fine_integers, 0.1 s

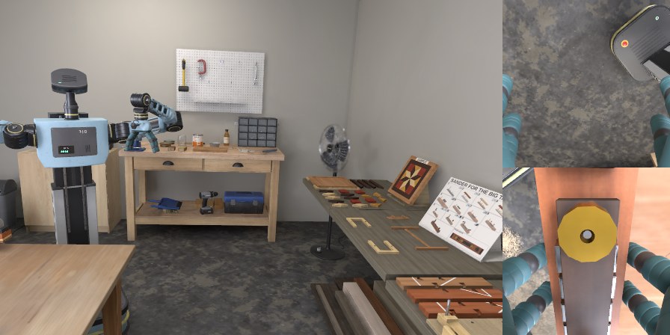R 217 -463 49, 0 0 -100, 87 -50 0, 51, tips 19 -33 130, 19 34 131, -19 34 131, -19 -33 131. L 389 245 386, 0 0 -100, -65 -76 0, 112, tips 18 66 131, 19 -66 131, -19 -66 131, -19 66 131. Base. Camera 1988 -200 660, -82 54 -21, 54 84 4
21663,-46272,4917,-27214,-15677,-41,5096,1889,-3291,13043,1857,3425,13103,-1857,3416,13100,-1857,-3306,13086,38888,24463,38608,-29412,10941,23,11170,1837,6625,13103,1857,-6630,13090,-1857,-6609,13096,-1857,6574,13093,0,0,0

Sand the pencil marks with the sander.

21594,-46231,5322,-27261,-15678,20,3635,1879,-406,12030,1857,-1045,11144,-1857,-1138,11108,-1857,1094,11094,38822,24532,38624,-29414,10945,6,11134,1839,6623,13105,1857,-6622,13096,-1857,-6564,13102,-1857,6597,13050,-5,-9,1
